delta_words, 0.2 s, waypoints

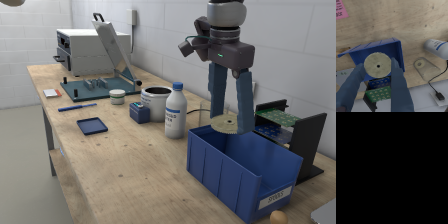R 137 239 604, 6 99 12, -48 -7 87, 86. Camera 416, 2 37 93, 100 -4 0

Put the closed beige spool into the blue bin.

R right 17 down 4 near 4 ccw 4 tipright 1 close 5
